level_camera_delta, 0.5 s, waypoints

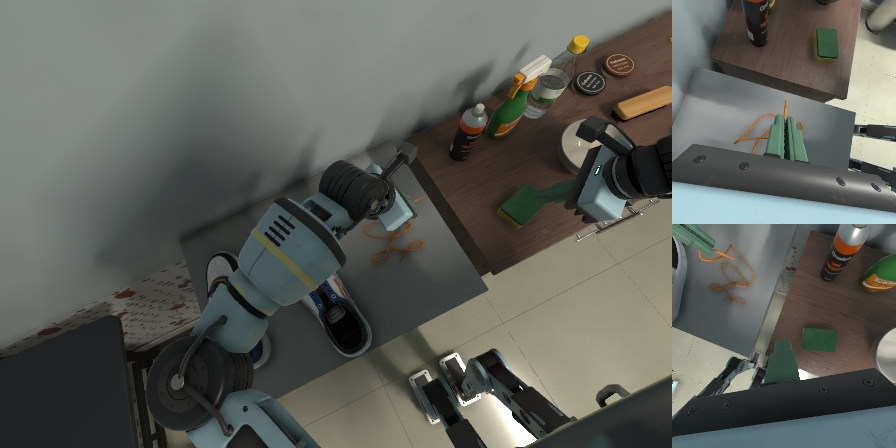R 306 545 232, -34 92 21, 53 0 85, 0. L 75 594 252, 48 84 25, 48 -2 -88, 3. Base. Camera 744, -11 94 33, 99 11 0

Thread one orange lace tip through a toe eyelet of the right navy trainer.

R499500500500500500500 L499500500500500500503 B505571554
